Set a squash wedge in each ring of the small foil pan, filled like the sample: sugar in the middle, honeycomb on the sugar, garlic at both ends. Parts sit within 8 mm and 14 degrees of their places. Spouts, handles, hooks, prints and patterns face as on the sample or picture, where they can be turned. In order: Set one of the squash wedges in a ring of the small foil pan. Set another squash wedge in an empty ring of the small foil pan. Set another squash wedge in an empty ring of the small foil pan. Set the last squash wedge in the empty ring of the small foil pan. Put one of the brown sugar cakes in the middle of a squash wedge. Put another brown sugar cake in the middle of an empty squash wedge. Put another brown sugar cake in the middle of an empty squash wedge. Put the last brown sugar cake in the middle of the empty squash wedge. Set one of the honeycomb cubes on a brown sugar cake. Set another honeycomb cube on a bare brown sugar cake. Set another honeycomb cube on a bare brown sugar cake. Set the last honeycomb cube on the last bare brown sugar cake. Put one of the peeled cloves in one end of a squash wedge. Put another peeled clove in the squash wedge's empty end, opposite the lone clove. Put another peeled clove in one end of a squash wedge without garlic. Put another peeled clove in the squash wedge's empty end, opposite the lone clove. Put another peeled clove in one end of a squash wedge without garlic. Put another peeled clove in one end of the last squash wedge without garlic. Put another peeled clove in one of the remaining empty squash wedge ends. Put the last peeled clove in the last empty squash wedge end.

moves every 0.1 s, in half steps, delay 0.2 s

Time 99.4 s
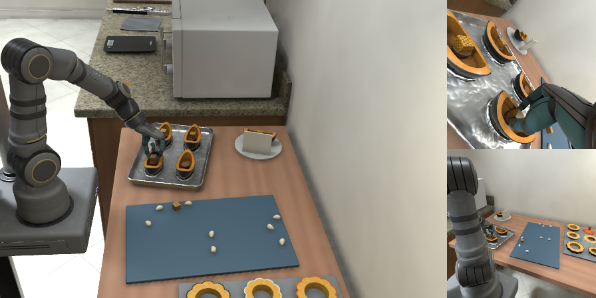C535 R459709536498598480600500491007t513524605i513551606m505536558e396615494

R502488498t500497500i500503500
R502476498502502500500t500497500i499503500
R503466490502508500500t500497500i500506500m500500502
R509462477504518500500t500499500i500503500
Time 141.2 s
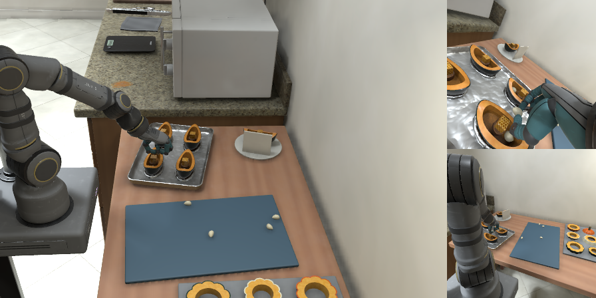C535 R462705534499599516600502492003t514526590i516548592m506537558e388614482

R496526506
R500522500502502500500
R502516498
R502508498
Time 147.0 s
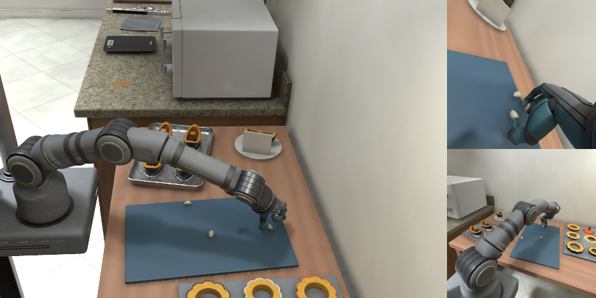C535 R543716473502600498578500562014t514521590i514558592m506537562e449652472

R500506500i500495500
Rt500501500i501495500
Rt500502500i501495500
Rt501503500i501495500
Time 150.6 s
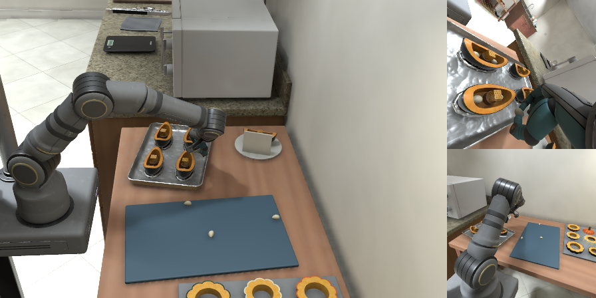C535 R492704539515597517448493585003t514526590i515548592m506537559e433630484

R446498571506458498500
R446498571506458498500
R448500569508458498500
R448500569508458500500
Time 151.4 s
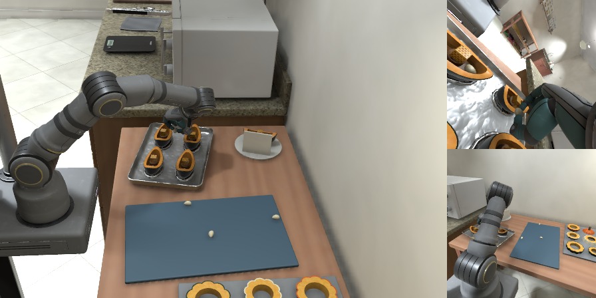C535 R472704566505595531411490545003t514526590i515548592m506537559e437634494

R463518550506468500500
R478522529504478500500
R489524513504488500500
R498522502502496500500
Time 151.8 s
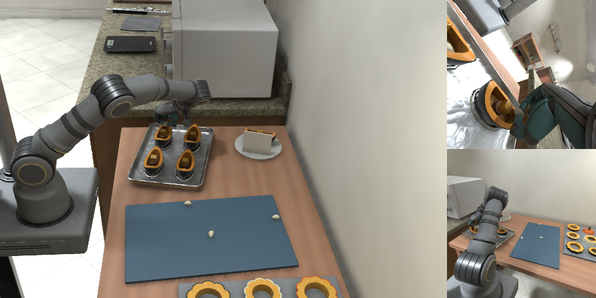C535 R463706577497594535403489523003t514526590i515548592m506537559e440639502

R500520500
R500512500
R500508498
hold
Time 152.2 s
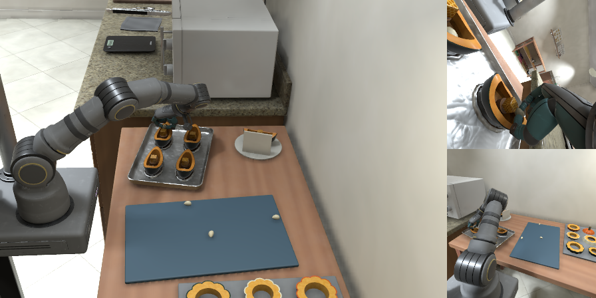C535 R462710578496593535403488520003t514526590i515548592m506537559e442642504

hold
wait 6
Rt500501500i500499500
Rt499500500i500499500
Rt500499500i500501500
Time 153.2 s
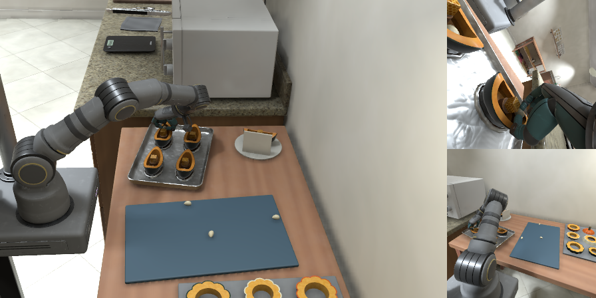C535 R462711578496593535403488520003t514526590i515548592m506537559e442643504

Rt500498500i500502500
Rt500497500i500503499
Rt500497500i500503500
Rt500499500i499504500m500500501
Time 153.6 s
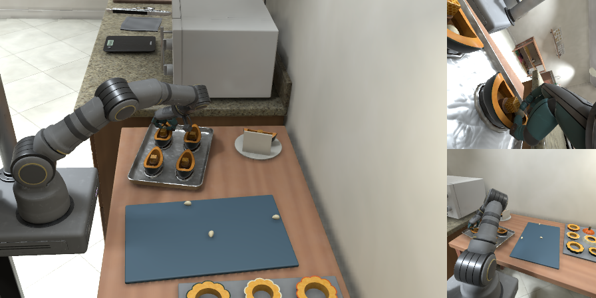C535 R462711578496593535403488520005t514525590i515549592m506537559e442643504

Rt500501500m500500502
R502498498t501502500m500500503
Ri500501500
hold
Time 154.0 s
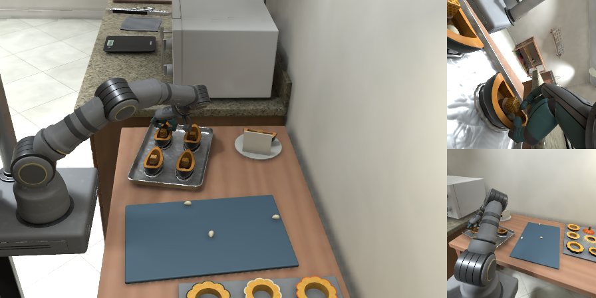C535 R462711578496593535403488520009t514523590i515553592m506537559e442643504

hold
Rt500498500i500502499m499500501
R500498498
R500490498i500502500
R500478498e490488505
R503468488500506500500
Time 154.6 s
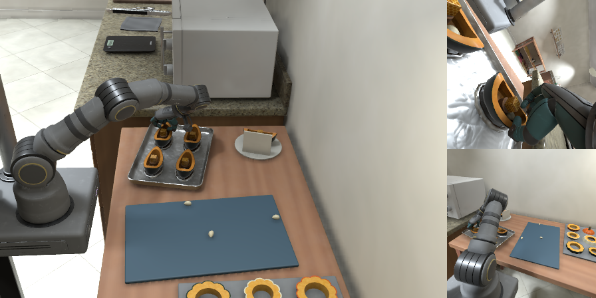C535 R462711578496594535403488520010t515523590i515555591m505536562e442643504

R506464472498516500500
R513470447496526498500t499498500i499502500
R520478421496536498500
R527488404496540498500
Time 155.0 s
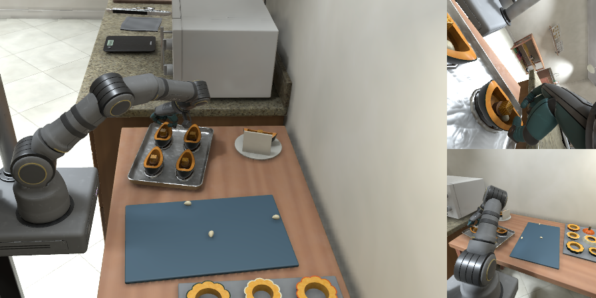C535 R463706575498594535404489526011t515523590i515556592m505536562e440639503

R529494398494544498500t500499500i500501500
R529498398494544500500
R529498398494544500500
R530498396494542500500
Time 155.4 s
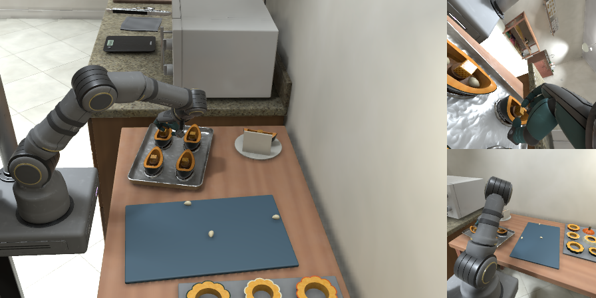C535 R468704558508595531414491550014t514521590i514558592m505536562e433629492

R531500398492542500500
R531500398492542500500
R529500398494544502500
R529498398494544502500
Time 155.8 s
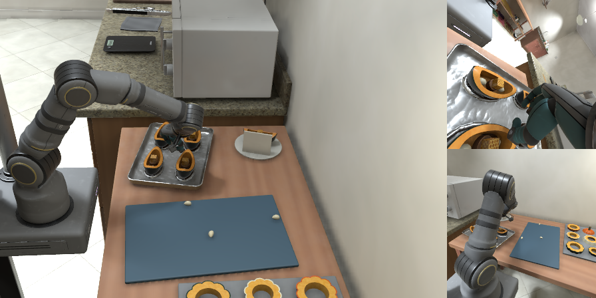C535 R474704539516596524431494572014t514521590i514558592m505536562e424623485

R529498398494544502500
R531498400494542502500
R531500400494542502500
R533502398494544504500
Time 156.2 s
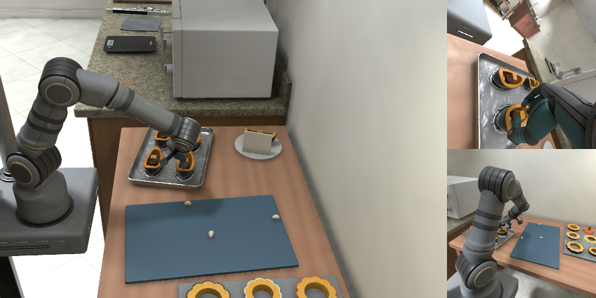C535 R480703520520597515454496589014t514521590i514558592m505536562e418620481

R533504398494544504500
R533512410494542504500
R532524430496536502500
R530532454496528502500
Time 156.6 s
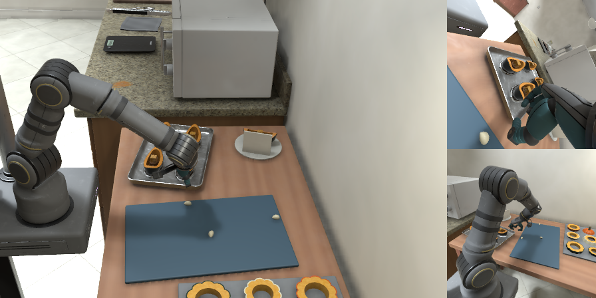C535 R486704501521598506481498598014t514521590i514558592m505536562e416620478

R523532479498520502500
R514524495
R506516504
hold
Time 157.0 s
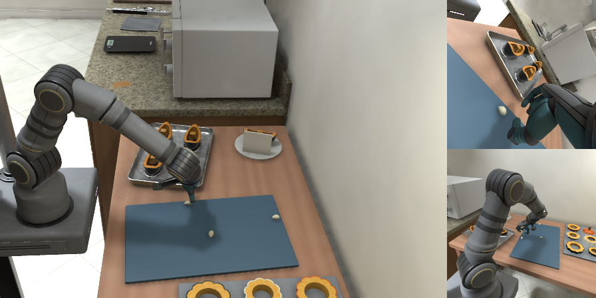C535 R491710493520598501498500600014t514521590i514558592m505536562e419621475

R502502502
hold
hold
hold
hold
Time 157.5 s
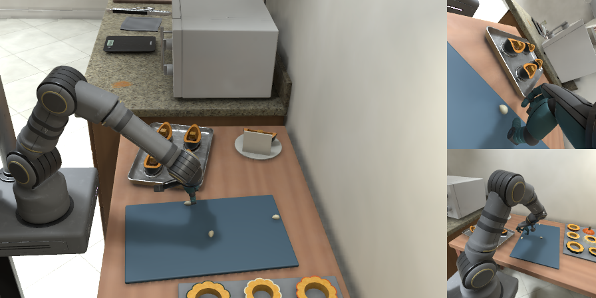C535 R491711494520598501498500600014t514521590i514558592m505536562e420622475

R492510498500498500500
R484520499500496500500
R482526499500494500500
R486528499500494500500t500502500i500497500
R492526498t501505500i501495500
R498522498i501495500
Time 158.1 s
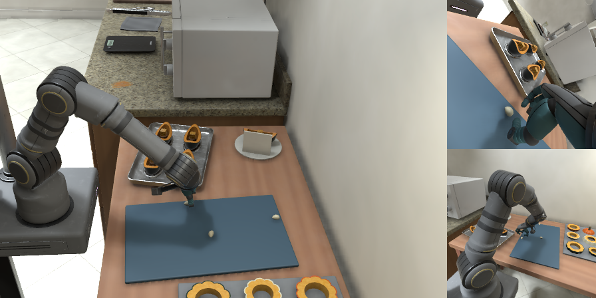C535 R489714494520598501496500600014t514521590i514558592m505536562e420622474

R500512500i501495500
R502506500i500495500
Rt500501500i500495500
Rt500502500i500495500
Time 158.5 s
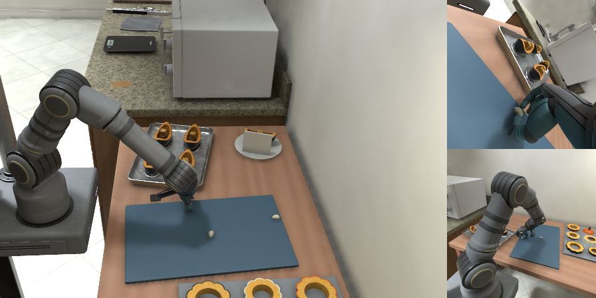C535 R488718494520598501495500600007t515525590i515554592m505536562e422623473

Rt500503500i501495500
Rt500501500
Rt500500499i500498498m500500499
Ri500499498m500500498
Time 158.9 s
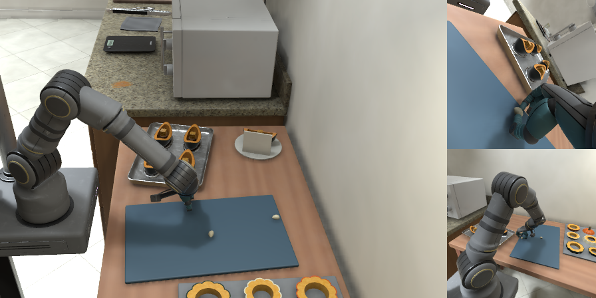C535 R488718494520598501495500600003t515527590i515549592m505536562e422624473

Rt500503499i500497499
R500500500i500498500m500500498
hold
hold
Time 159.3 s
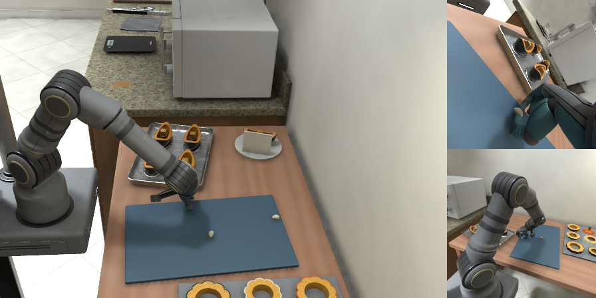C535 R488718494520598501495500600004t515526590i515548591m505536561e422624473

R500502500m500500498
hold
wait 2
R500488500
R500474502
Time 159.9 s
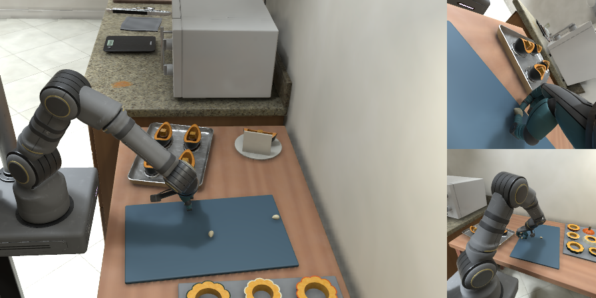C535 R488718494520598501495500600003t514527590i515547592m505536558e422624473

R500452508500504500500
R501436522500508502500
R501436554498518504500
R501446590498526506500
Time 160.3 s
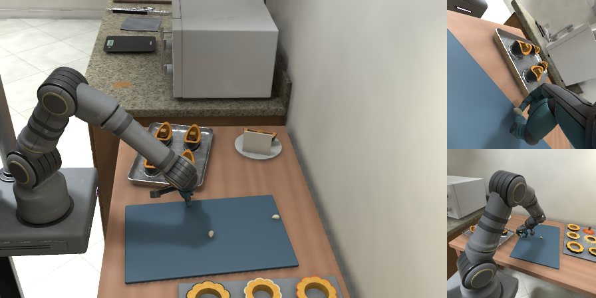C535 R488714494520598501495500600003t514527590i515548592m505536558e420622475

R500466612500534506500
R500484616500540508500
R500496606500542508500
R501498598502544508500
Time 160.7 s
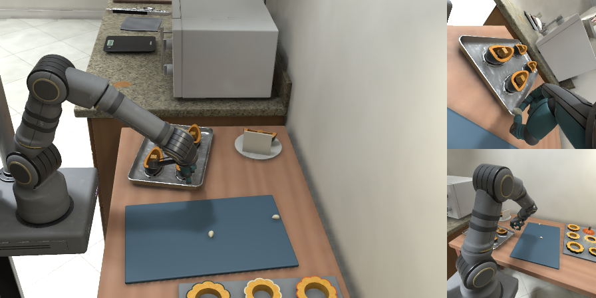C535 R488704508517599497510501599003t514527590i515548592m505536558e413618481

R501500588502544508500
R502500582502544508500
R502498574504544508500
R502498570504544506500
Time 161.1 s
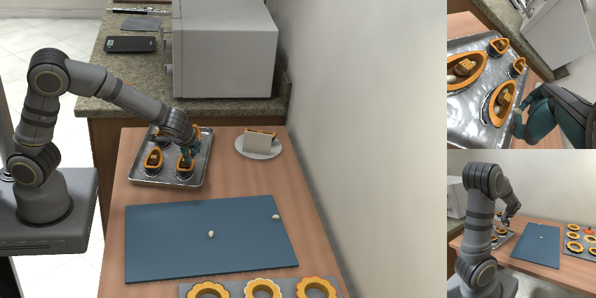C535 R488704527510599494537502593003t514527590i515548592m505536558e411617487

R501498564504544506500
R501500562504544508500
R503500558506546508500
R503498556506546506500
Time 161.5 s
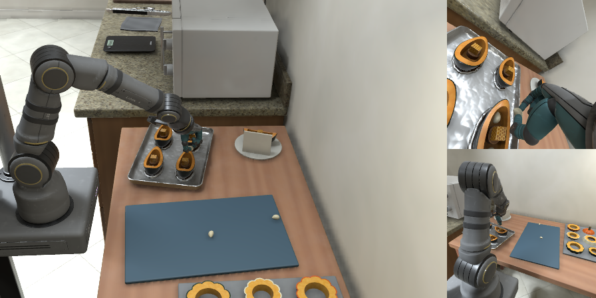C535 R488704541504600494561503579003t514527590i515548592m505536558e411617491

R501498554506546506500
R501498552508546506500
R501500550508544506500
R501500548508544504500
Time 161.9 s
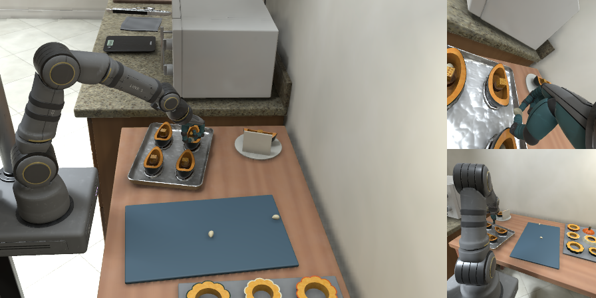C535 R488704551498600497581504559003t514527590i515548592m505536558e411618498

R500500546508544504500
R500500544508546504500
R500502542508546504500
R500504542508546504500
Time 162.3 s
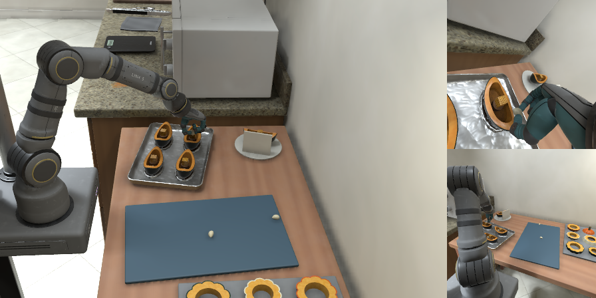C535 R487704561495600503594504534003t514527590i515548592m505536558e411620506

R500508540508544502500
R500510538508544502500
R500514530508540502500
R499516522508532500500
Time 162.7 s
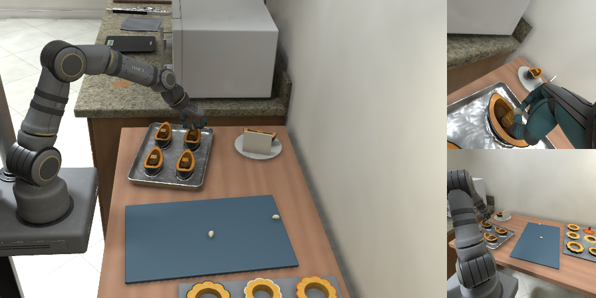C535 R487705569494599509600505506003t514527590i515548592m505536558e410623515

R501520510506522500500
R500520502504514500500
R502520498
R500518498
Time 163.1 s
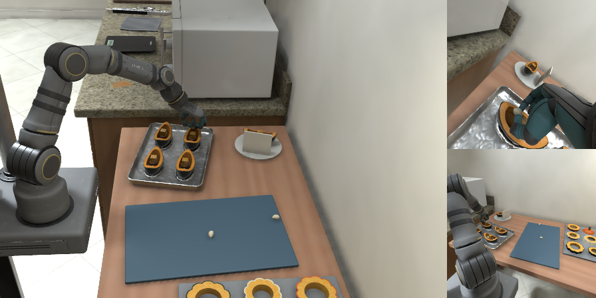C535 R487708574497599515599506485003t514527590i515548592m505536558e409627521

R502514498
R500508498500500500500
hold
hold
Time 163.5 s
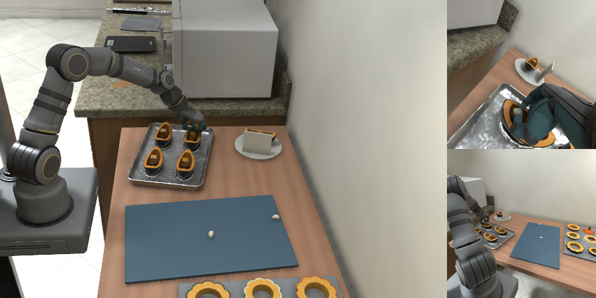C535 R487711574497599516598506482003t514527590i515548592m505536558e409628523

hold
hold
hold
R502498498
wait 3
R502500496t501501499i500499499
Rt500501500i500499500
Rt500499500i500501500
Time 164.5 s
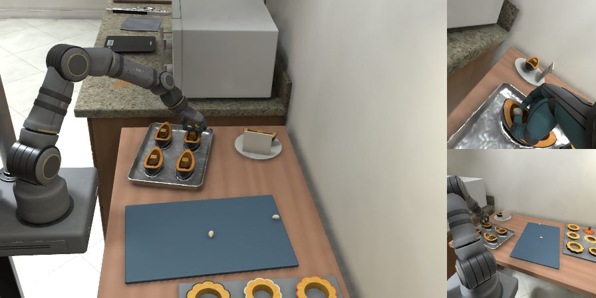C535 R487712574497599516598506482003t514527590i515548592m505536558e410628523

Rt500498500i500502500
R500498498t500497500i500503500
Rt499500500i500500499
R500496498t499495500i499507499m500500501
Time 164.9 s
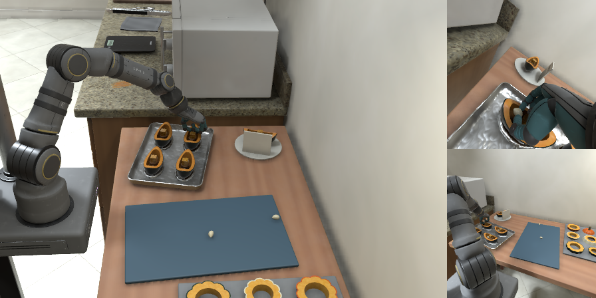C535 R487712574497599516598506482005t514525590i515549592m505536558e410628523

R502494498t500497500m500500502
R502484498500502500500t500498500i499506500m500499503
R504474494500504500500m500500503
R511464479502510500500
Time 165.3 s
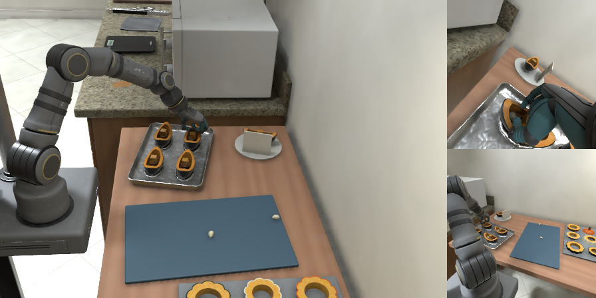C535 R487711574497599516598506481012t514522590i514555591m505536559e410628523

R524462459504520498500t500498500i500502500m500501502
R542470430506530498500
R557484407506538496500
R564494392506542496500
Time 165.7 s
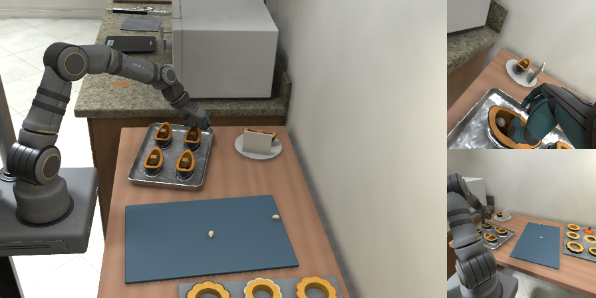C535 R490705570499598517596506473013t514521591i514557592m505536562e409626521

R566498390506544494500
R566500388506544494500
R566500390506544494500
R564498390506544494500
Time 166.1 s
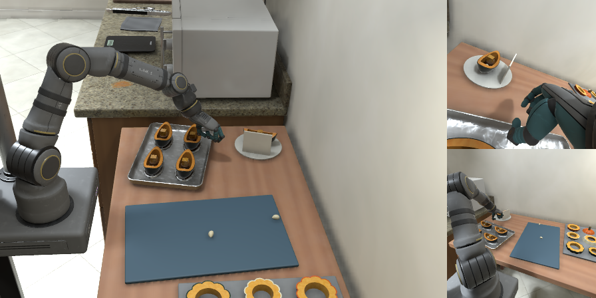C535 R502704551507598520586505449015t514520591i514558592m505537562e411626518

R564498390504544494500
R564500392504542492500
R566500392504542492500
R566500392504542492500
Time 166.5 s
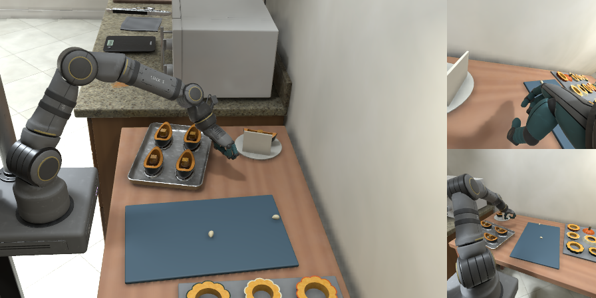C535 R515703531517597520568504427015t514520591i514558592m505537562e417628517

R566500392502544492500
R564500392501544490500
R564500392501544490500
R564502392501542490500
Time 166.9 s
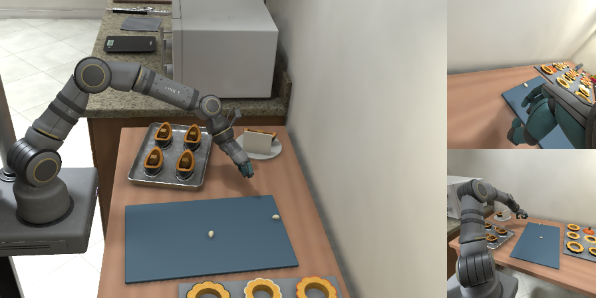C535 R527704511526595516546502411015t514520591i514558592m505537562e425633517

R562506394500542492500
R553516407500538492500
R542526424500532494500
R527532446500522494500
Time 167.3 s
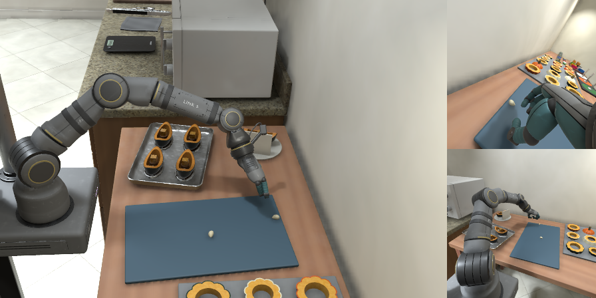C535 R540704491535593508520501402015t514520591i514558592m505537562e437642514

R514530467498514496500
R505520484
R502510492
R500504496
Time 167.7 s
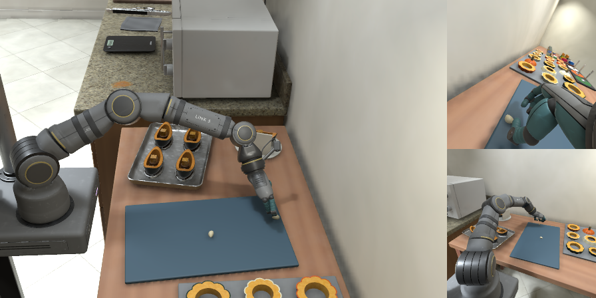C535 R545710482539592502506500400015t514520591i514558592m505537562e445652510

hold
hold
hold
hold
hold
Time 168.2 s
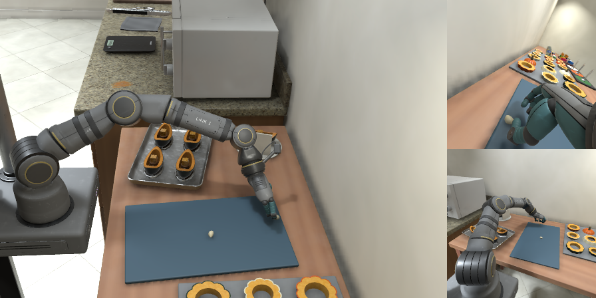C535 R545711481539592502506500400015t514520591i514558592m505537562e446653510

R508510502502504500500
R516520503
R520530503500506500500
R516530501t500503500i500497500
R508528500500504500500t501505500i501495500
R504522498
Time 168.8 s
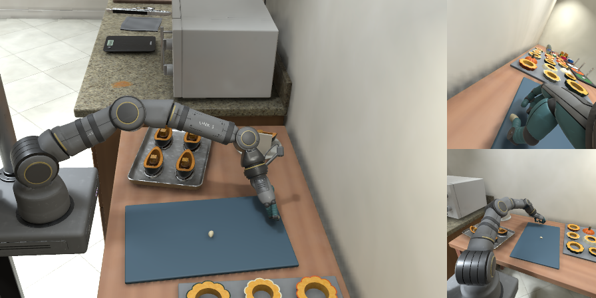C535 R547714482539592502504500400015t514520591i514558592m505537562e448657509

R502512498i500495500
R500506498t500502500i500495500
Ri500495500
Rt500502500i501495500
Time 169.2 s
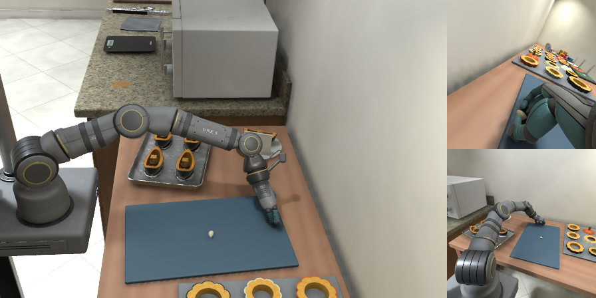C535 R548718482539592501502500400008t515525591i515554592m505537562e450661508

Rt500503500i501495500
Rt500499500i500499500
Rt500500499i500498499m500500499
Ri500499498m500500497
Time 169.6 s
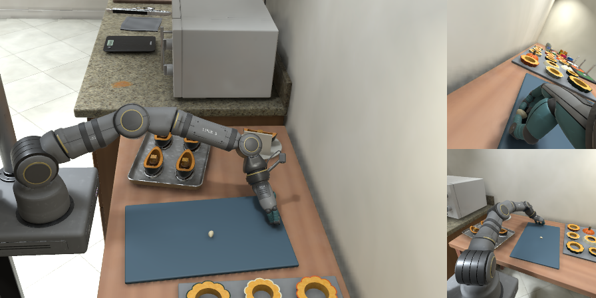C535 R548719482539592501502500400004t515526591i515549592m505537562e450661508

Rt500503499i500497499
R500498500m500500497
R500488500
R500474500500498500500
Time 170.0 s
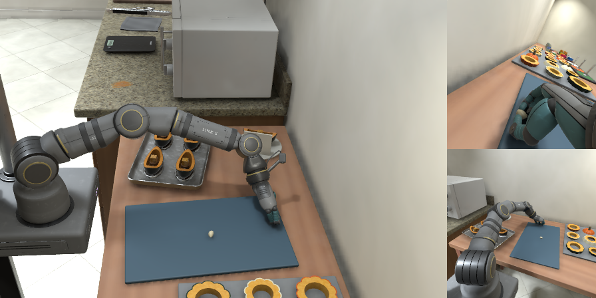C535 R548719482539592501502500400004t515526590i515548591m505537560e450661508

R498454502498492502500
R492442508498482504500
R476436531496472506500
R457442556496466508500
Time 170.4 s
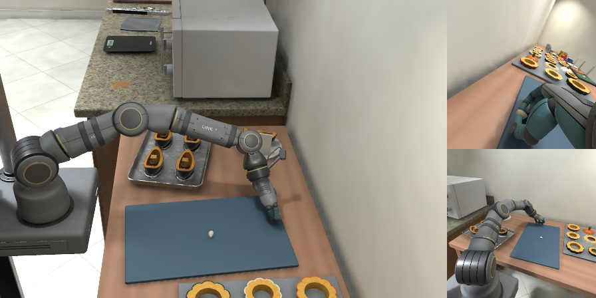C535 R548715482538592501504500400003t515526590i515548592m505537559e449659508

R442460575495462510500
R436480584495460510500
R435492588494460508500
R433498590492460508500
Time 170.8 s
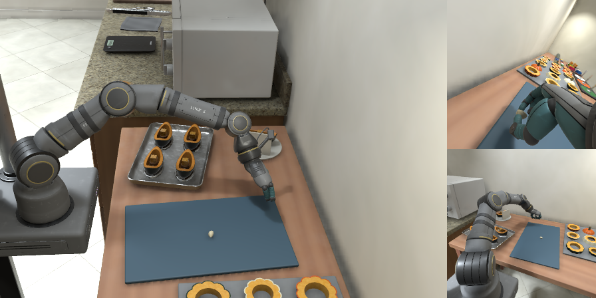C535 R541704491533594506524498403003t515526590i515548592m505537559e440645513

R433498590492460508500
R433500590492460508500
R433500590492462508500
R433500590492462506500
